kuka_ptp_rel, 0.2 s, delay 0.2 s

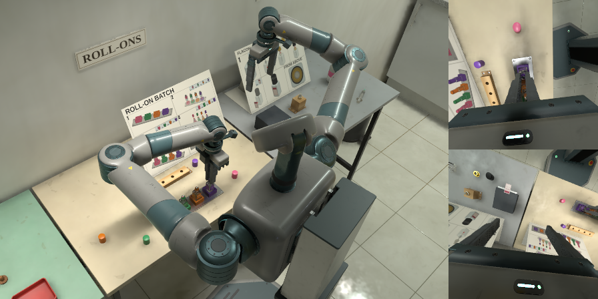R joints 132 75 -105 110 -71 110 -143, 454 -485 1116, 0 -1 -100, 0 100 -1, 128. L joints 90 -2 -92 113 -91 88 15, 392 -129 887, 0 0 -100, -99 17 0, 12. Torso joints 645. Base. Camera -239 694 2137, 40 -56 -72, -78 -63 6

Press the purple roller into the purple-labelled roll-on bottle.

L: PTP_REL {A1 -0.04, A2 0.00, A3 -0.02, A4 -0.05, A5 -0.02, A6 -0.01, A7 -0.05}
L: GRIP(0.2)
